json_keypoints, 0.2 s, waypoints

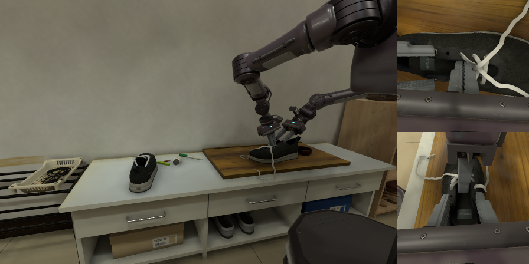R 490 32 530, -8 77 -64, 99 10 0, 41. L 487 77 502, -11 -35 -93, -9 93 -34, 1. Base. Camera -331 704 808, 94 -25 -25, -25 -97 2
{"right": {"points": [498.9, -60.5, 606.8, 459.5, 28.4, 530.3, 519.7, 34.7, 530.5]}, "left": {"points": [499.4, 118.9, 614.1, 485.7, 86.8, 498.8, 487.7, 66.8, 506.1]}, "base": [0.0, 0.0, 0.000]}

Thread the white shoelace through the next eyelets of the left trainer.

{"right": {"points": [499.1, -61.6, 605.6, 460.1, 26.9, 528.4, 519.8, 33.0, 528.6]}, "left": {"points": [509.4, 121.4, 617.0, 485.0, 87.9, 504.0, 486.8, 69.2, 510.9]}, "base": [0.1, 0.0, 0.000]}
